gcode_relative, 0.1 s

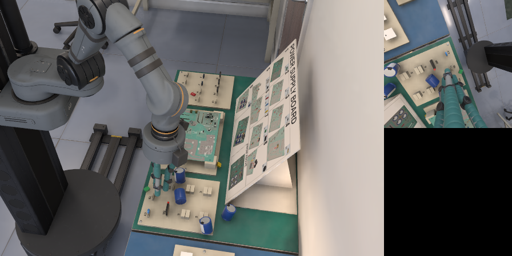R 475 -239 856, -9 -11 -99, -93 -34 12, 16. Base. Camera 655 -861 1775, -10 67 -73, 99 15 0

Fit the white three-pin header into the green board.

G91 G1 X-0.5 Y0.0 Z1.2 A0.8 B-0.5 C4.2 S13.1
